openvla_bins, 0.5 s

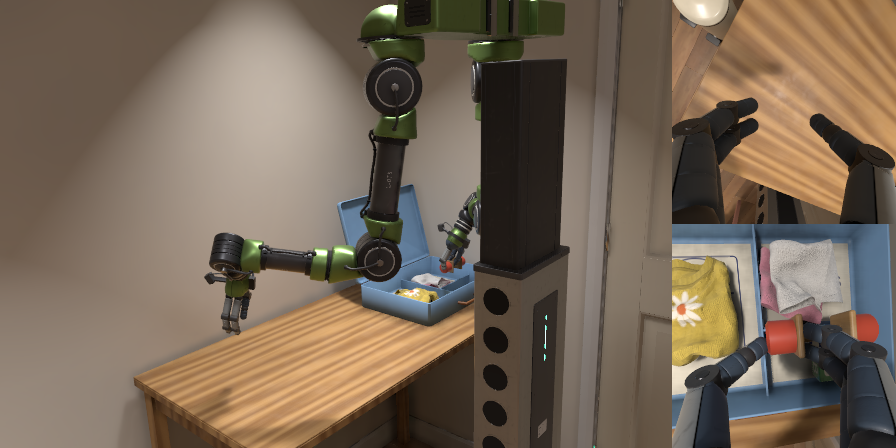R 396 140 2089, -16 79 59, 67 -35 65, 31, tips 0 -23 144, 12 25 146, -12 24 146. L -248 247 1499, -7 92 38, 23 -36 91, 52, tips 0 35 145, 12 -34 146, -12 -34 146. Base. Camera 782, -5 -97 -24

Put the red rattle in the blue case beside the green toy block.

156 155 146 128 128 128 32 128 128 128 128 128 128 128 128 128 128 128 128 128 128 128 107 128 128 128 128 128 128 128 128 128 128 128 128
